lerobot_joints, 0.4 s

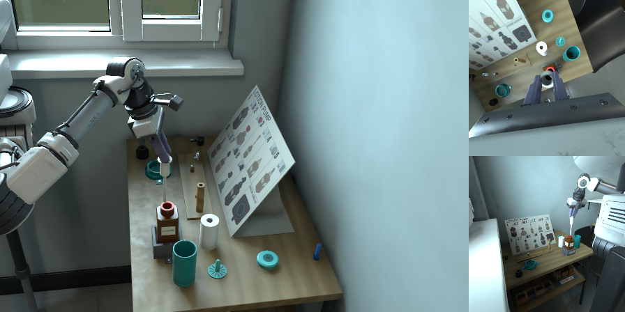R joints 81 101 -54 128 103 -98 -123, 617 -89 322, 37 -3 -93, -9 -100 -1, 22. Torso joints 603. Base. Camera 630 -1057 1034, 13 80 -59, 99 -10 8
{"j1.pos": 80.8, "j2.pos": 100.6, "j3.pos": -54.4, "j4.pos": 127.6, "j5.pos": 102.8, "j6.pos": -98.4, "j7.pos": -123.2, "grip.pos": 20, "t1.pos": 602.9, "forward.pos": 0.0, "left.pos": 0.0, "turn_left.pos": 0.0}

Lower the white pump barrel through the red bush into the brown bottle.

{"j1.pos": 80.7, "j2.pos": 99.8, "j3.pos": -55.5, "j4.pos": 128.2, "j5.pos": 101.7, "j6.pos": -97.9, "j7.pos": -123.2, "grip.pos": 16, "t1.pos": 602.9, "forward.pos": 0.0, "left.pos": 0.0, "turn_left.pos": 0.0}
